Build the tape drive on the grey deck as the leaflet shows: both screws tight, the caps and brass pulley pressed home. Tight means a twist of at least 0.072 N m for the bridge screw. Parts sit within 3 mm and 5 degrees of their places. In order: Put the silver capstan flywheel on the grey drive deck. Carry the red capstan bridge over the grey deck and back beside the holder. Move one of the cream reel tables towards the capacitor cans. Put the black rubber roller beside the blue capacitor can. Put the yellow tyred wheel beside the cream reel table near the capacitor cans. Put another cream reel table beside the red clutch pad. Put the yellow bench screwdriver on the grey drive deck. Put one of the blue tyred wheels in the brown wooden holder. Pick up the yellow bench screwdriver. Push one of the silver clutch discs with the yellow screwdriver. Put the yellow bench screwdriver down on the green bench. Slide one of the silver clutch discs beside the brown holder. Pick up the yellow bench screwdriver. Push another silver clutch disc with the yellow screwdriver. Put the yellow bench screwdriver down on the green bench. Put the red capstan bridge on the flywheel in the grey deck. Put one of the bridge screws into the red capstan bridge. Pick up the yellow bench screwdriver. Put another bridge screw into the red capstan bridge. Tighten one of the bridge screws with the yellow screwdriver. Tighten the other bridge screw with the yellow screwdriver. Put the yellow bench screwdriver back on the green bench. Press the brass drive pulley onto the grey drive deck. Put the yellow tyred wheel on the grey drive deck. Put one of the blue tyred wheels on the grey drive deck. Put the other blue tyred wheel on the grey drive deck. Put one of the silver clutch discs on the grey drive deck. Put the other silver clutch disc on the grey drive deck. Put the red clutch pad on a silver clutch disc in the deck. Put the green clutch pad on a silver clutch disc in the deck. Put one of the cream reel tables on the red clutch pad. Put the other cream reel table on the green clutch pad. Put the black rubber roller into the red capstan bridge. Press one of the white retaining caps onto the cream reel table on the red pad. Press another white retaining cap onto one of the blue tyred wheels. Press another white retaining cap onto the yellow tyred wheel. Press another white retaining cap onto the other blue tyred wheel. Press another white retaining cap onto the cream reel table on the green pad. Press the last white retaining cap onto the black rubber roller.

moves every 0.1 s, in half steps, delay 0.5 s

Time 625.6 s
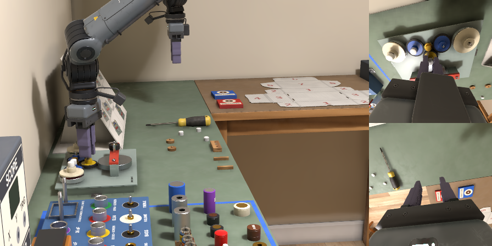C515 R491589758500600500491500600046e481485828 L439619602500600500527500596014e499506592

L503514501
L501500502500500500500
hold
hold
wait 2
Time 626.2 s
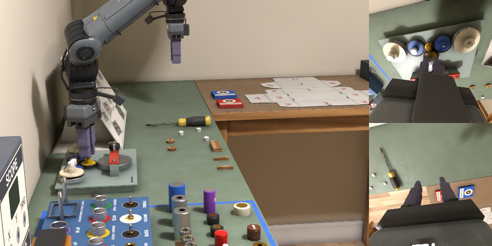C515 R491589758500600500491500600046e481485828 L438619601501600500527499596014e499506593

hold
hold
L502504499499498503500
L502508499
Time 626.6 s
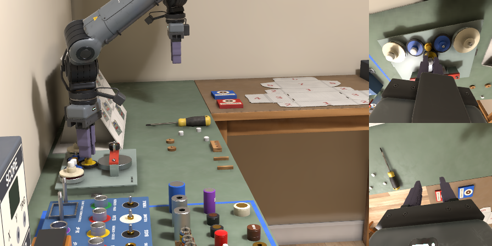C515 R491590758500600500491500600046e481485828 L439619602501600500527499596014e499506592

L502512499500500500500
L502514499
L499514498
L497508499
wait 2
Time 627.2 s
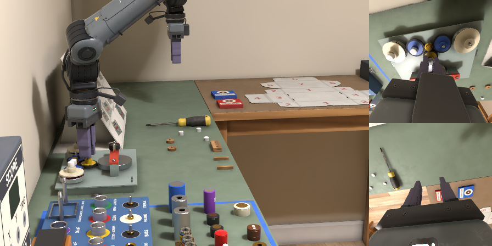C515 R491590758500600500491500600046e481485828 L439619602500600500526500597014e500506592

hold
L497500499
L497498499
L497496499
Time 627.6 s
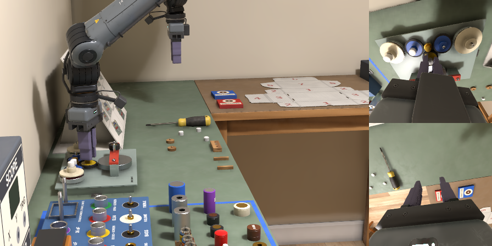C515 R491590758500600500491500600046e481485828 L439621602500600500526500597014e499507593

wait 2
L497498499500500500510
L497500499500500500509
hold
L499494498
L503470503
L508448510
L527452537
L546470566500500500503
